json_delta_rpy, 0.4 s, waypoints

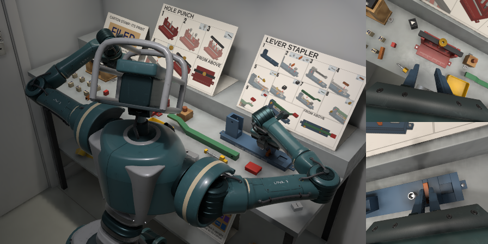R 520 -145 38, 44 0 -90, -1 -100 0, 11. L 367 468 181, 40 10 -91, 24 -97 0, 40. Base. Camera -554 -658 966, 61 54 -58, 66 -75 1

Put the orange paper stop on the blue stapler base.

{"right": {"position": {"x": -0.1, "y": -0.1, "z": 0.0}, "rotation": {"roll": -0.2, "pitch": -0.1, "yaw": 0.0}, "grip": 0.20}, "left": {"position": {"x": 0.2, "y": -0.4, "z": 0.2}, "grip": 0.35}, "base": {"forward": -0.1, "left": 0.0, "turn_left": 0.0}}
